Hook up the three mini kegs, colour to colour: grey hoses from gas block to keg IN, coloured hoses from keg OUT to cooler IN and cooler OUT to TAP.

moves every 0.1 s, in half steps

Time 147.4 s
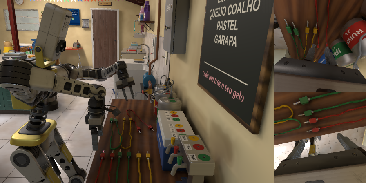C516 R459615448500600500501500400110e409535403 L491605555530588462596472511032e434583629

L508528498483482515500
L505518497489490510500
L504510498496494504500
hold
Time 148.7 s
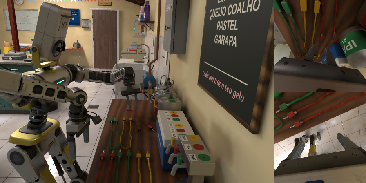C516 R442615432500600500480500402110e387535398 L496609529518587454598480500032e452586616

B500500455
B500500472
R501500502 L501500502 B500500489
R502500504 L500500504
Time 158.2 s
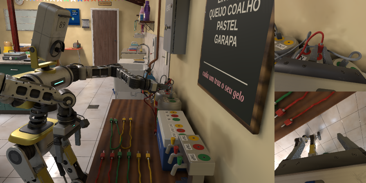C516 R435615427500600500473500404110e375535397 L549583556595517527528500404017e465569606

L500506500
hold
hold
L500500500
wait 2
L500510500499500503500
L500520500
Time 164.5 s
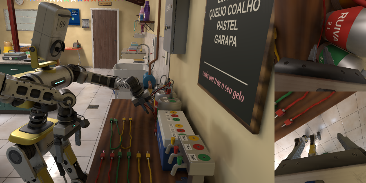C516 R436615427500600500473500404110e376534397 L522620544553585506585447498022e461592604

L512526496478490506500
L507518496486494503500
L504510498492496502500
hold
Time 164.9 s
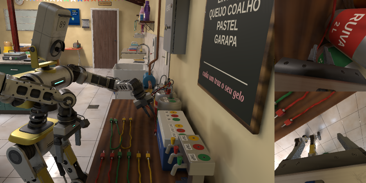C516 R436615427500600500473500404110e376534397 L524624544550587499586450509022e460594604

hold
L500502500
hold
hold
hold
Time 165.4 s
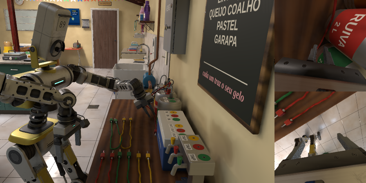C516 R436615427500600500473500404110e376534397 L524625544550587499586450509022e460594605

L506510499
L513522498e502500499
L517532498
L521534498
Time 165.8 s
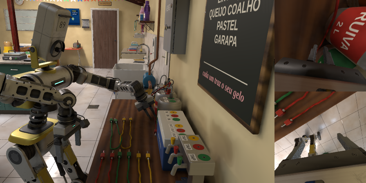C516 R436615427500600500473500404110e375535397 L526629544550587499586450509022e460595604

L520532499
L515526499
L509514500
hold
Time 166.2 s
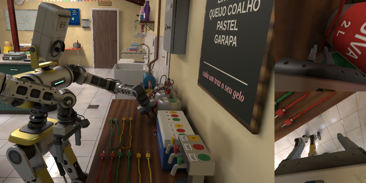C516 R436615427500600500473500404110e375535397 L530634543550587499586450509022e460597602

hold
L500498500500500500491
L500500500
L497500499
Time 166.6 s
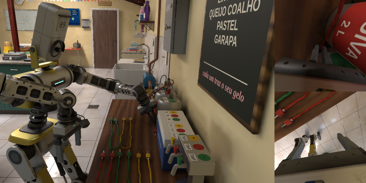C516 R436615427500600500473500404110e375535397 L530634543550587499586450509013e460597602

L495500498499502503500
L488502499498502510500
L479504497497504517500
L467504492496506524500
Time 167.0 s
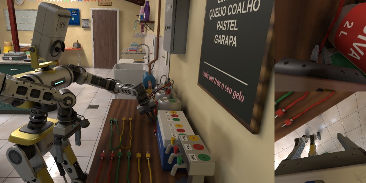C516 R436615427500600500473500404110e375535397 L527635543544590497590457508013e460597602

L463504485494506529500
L463506478494506529500
L467506469497504526500
L473502464498504523500
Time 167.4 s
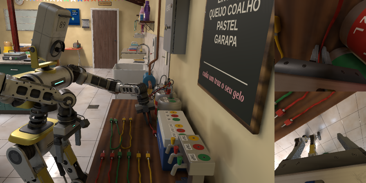C516 R436615428500600500473500404110e375535397 L519636538524597492597477506013e462597598

L478502460497504517500
L482502460497504513500
L489502461498502510500
L493500463e512494470
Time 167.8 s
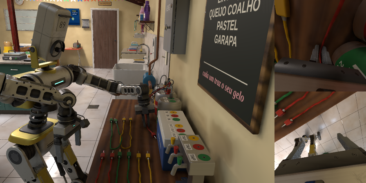C516 R436615428500600500473500404110e375535397 L515636529512599490599488503013e465597591

L495500467500500504500
L497500475
L497502486
hold
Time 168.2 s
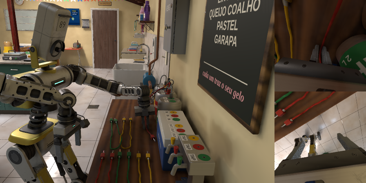C516 R436615427500600500473500404110e376534397 L514636524510599490599490503013e466596586

hold
hold
hold
L502490499500500500504
L504478498500500500510
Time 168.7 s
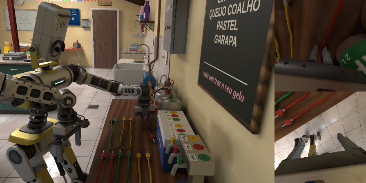C516 R436615428500600500473500404110e376534397 L514635524511599490599490503023e466596586

L505468488494498496500
L506466477488498493500
L508474462481496489500
L511486450475496486500
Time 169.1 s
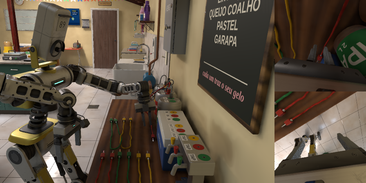C516 R436615428500600500473500404110e376534397 L516629517517596479598484507023e467595585

L511492446473496482500
L512490447473494482503
L510490448471494483500
L510490448471496483504e490518503
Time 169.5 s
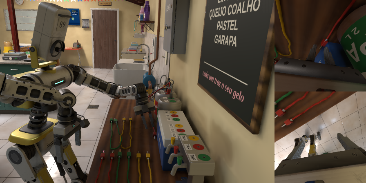C516 R436615427500600500473500404110e376534397 L519627505531586460595473516027e465600585

L508490454475496486500
L506492463480496487500
L506494475487498491500
L504498485491500495500
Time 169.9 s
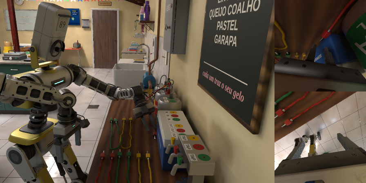C516 R436615427500600500473500404110e376534397 L520625498539578450592468521027e463603584

L501498493
hold
hold
L500500500
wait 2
L497500508504498498500
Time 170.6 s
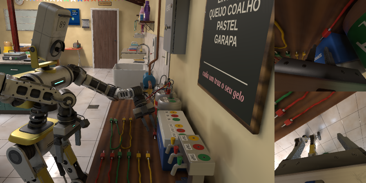C516 R436615427500600500473500404110e376534397 L520625498539577450592468522027e463604584

L493498517508498498500
L487496533513500498500
L484496548519500497497
L482496567526498498500
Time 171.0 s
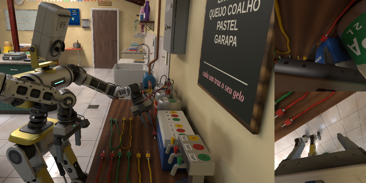C516 R436615428500600500473500404110e376534397 L517624506541582460591463518024e463603588

L483496580532498498500
L492498589534500497500e501472542
L501502593534500497497e498472541
L506502593534498497500e496474538
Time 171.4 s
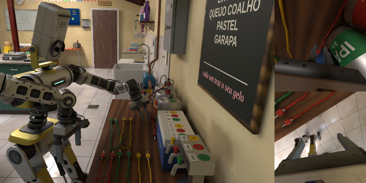C516 R436615428500600500473500404110e376535397 L516624526544588482590457509021e462597597

L508502589534498497500
L512504579530498497500
L518506567523498497500
L527516545513500500500
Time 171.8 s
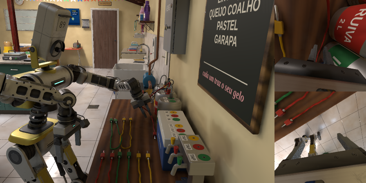C516 R436615428500600500473500404110e376535397 L519625543546589500589454501021e461594604

L531526523
L527532509
L519532502
L515528499
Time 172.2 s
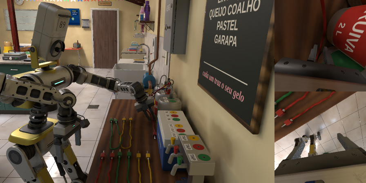C516 R436615427500600500473500404110e375535397 L524632545545589501589455500021e460595604

L511522499
L506512499
hold
hold
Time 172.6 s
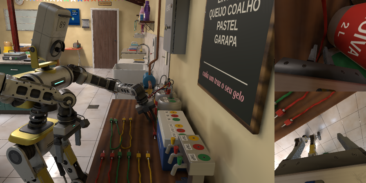C516 R436615427500600500473500404110e376535397 L526634544545589501589455500021e460596603

L500500500500500500486
hold
hold
hold
L500500500500500500497
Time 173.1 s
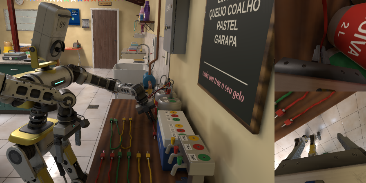C516 R436615427500600500473500404110e376535397 L526634544545589501589455500006e460596603

hold
hold
L496492500500502500507
L491482500500506500500
L486468498499510498500
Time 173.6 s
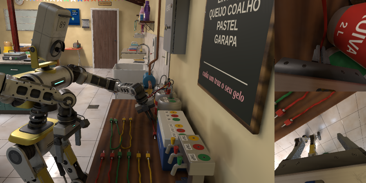C516 R436615427500600500473500404110e376535397 L525632545546589500589454498005e460596604

L480460496500514500500e499482516
L469464495501518502500e496482520
L460474491500518500500e493486521
L454494487500516500500
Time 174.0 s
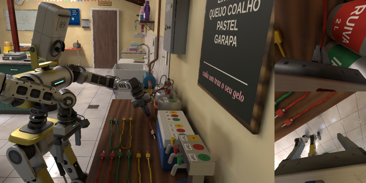C516 R436615427500600500473500404110e376534397 L518625543546589494588454488005e459592608

L455512486500514500500
L469530491500510500500
L484540495
L493538499501502502500
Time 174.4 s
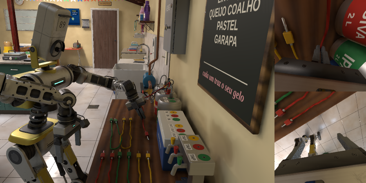C516 R436615428500600500473500404110e376534397 L511630541545589491587454481005e456595610

L496528500
L498516501
L500506500
hold
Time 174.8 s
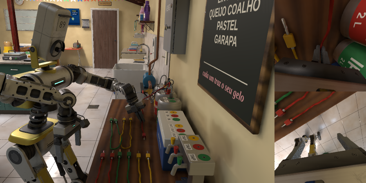C516 R436615427500600500473500404110e376534397 L510634541544589491587455480005e455596611

hold
hold
L499498498499500498521
hold
L500500500
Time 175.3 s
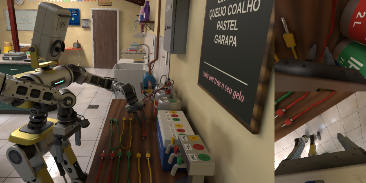C516 R436615427500600500473500404110e376534397 L510634541545589491587454481026e455596611

hold
L501498502
L501494502
L499486498497500504503
L499478494494500505500
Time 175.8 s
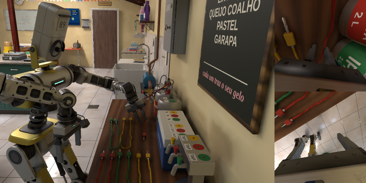C516 R436615427500600500473500404110e376534397 L510632541544589489587455481029e455596611

L498470487491498509503
L497464477485498514500
L500468455479498517500
L500478433478498520500e526500458
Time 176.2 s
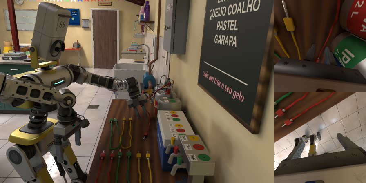C516 R436615428500600500473500404110e376534397 L510625533534592478592463488032e458595608

L501486417477498520504
L502488414475498521500
L501492417475496521500
L499500420477496520500
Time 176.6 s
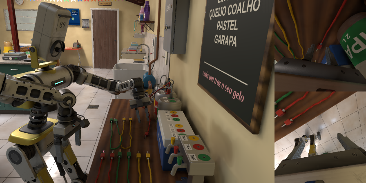C516 R436615428500600500473500404110e375535397 L510623514519590462597477496036e464596595

L499506429479498517500
L499510443482498513500
L498510459487498511500
L498508474492500506500
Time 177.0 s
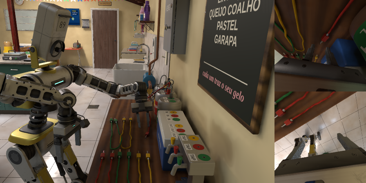C516 R436615427500600500473500404110e375535397 L510625503511587452599487499036e465600586

L500504487495500503500
L500502496
hold
hold
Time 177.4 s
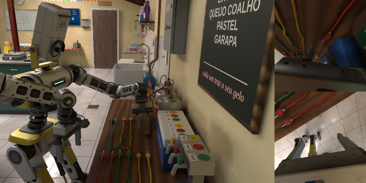C516 R436615427500600500473500404110e375535397 L510625502510586450599488499036e465600585

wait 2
L504504504501502497500
L509506509499506494500
L516512514497510490500
L520518519497512486500
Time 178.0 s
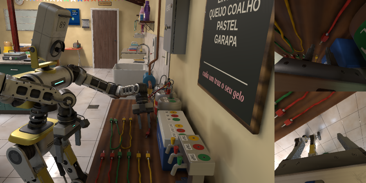C516 R436615427500600500473500404110e375535397 L512627504512585449598483495036e464601587

L519528515497510486500
L514534511497508490500
L507534505e493508508
L501526502500500500487e496504504
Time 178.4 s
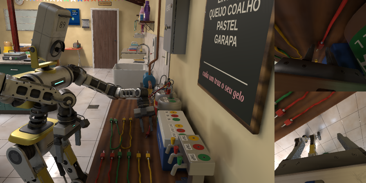C516 R436615428500600500473500404110e375535397 L515633506515583447596476489036e462603590

L494516501500500509500
L489508501502498517500
L490500498503498519500
L491500500503498519500
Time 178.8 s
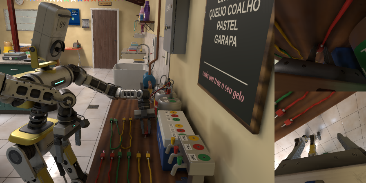C516 R436615427500600500473500404110e376534397 L513636506507585448599486490023e463603588

L494500501501500511500
L497500499500500504500
hold
hold
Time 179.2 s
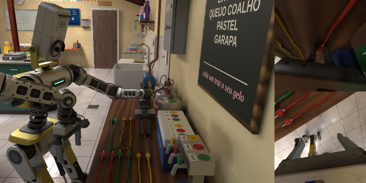C516 R436615428500600500473500404110e376534397 L513636506502586448599492491023e463603586

L500500500500500500477
hold
hold
hold
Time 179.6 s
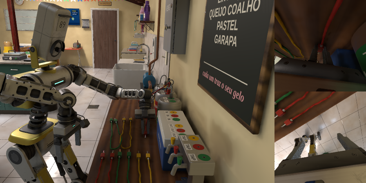C516 R436615427500600500473500404110e376534397 L513636506502586448599492491017e463603586

hold
hold
hold
hold
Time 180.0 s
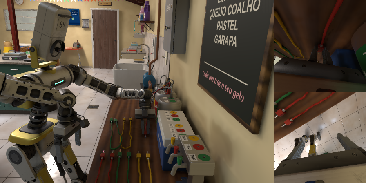C516 R436615427500600500473500404110e376534397 L513636506502586448599492491017e463603586

L498488501
L496474502501502497500
L494462501505506493500
L491456500513510489500
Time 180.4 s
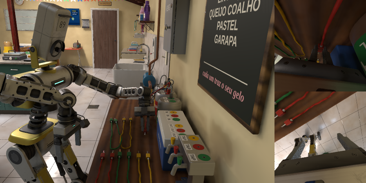C516 R436615428500600500473500404110e376534397 L512631506504586450599489488017e464601587

L494454496520514486500
L501456488522518482500
L506458481522518480500
L510458479522518480500
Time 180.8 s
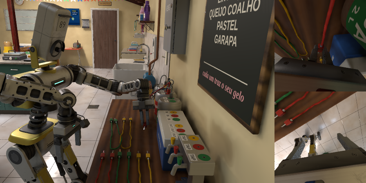C516 R436615427500600500473500404110e376534397 L512621504510592463594480474017e468593581

L512456479523518480500
L514456478523518480500
L514456478523518480500
L512456479523518480500
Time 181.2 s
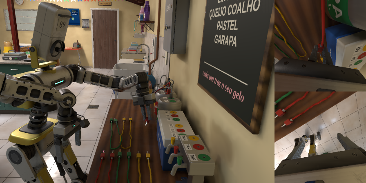C516 R436615427500600500473500404110e376534397 L515611499520595478586472457017e472583572

L511456477522520480500
L513456476522520480500e505452460
L514454478523518480500e502450459
L514454478523518480500e498456456
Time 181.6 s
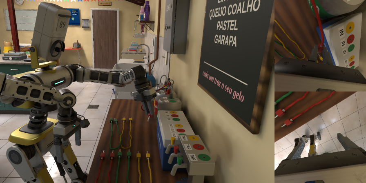C516 R436615428500600500473500404110e376534397 L517601494533594491573469439017e473573562

L513454476523518480500e496458460
L513454476523518480500
L514454478522518480500
L516456479522520480500
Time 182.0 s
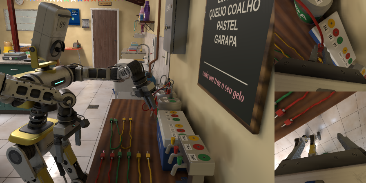C516 R436615427500600500473500404110e376534397 L520591489546589502559471425017e472564553

L520462481523520480500
L526470485523518480500
L533478490523518480500
L538486497522518480500
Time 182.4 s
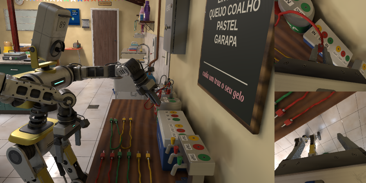C516 R436615427500600500473500404110e376534397 L526584486560579509543478412017e469558546

L546496502522520480500
L549500505523520480500
L552504506523518480500
L553506507522518480500
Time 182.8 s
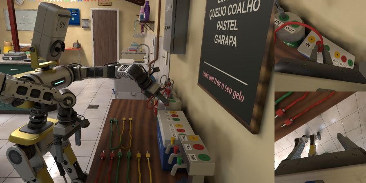C516 R436615428500600500473500404110e376534397 L537584487573567513527489404017e469559545

L548506507520518481500
L541506506517514485500
L529504504513510489500e501498497
L516502501508506494500
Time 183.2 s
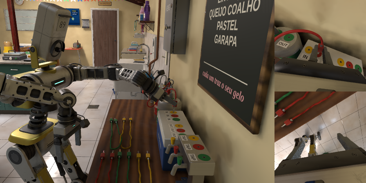C516 R436615428500600500473500404110e376535397 L546585488581557512515499401017e469560545

L507500501503502496500
hold
hold
hold
hold
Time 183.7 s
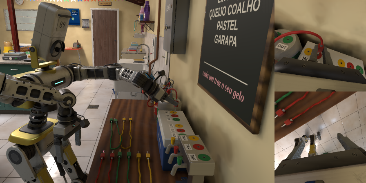C516 R436615427500600500473500404110e375535397 L547585488582555512515500401017e469560545

L496508497501500497500
L492516497502500495500
L495518498
L499518498
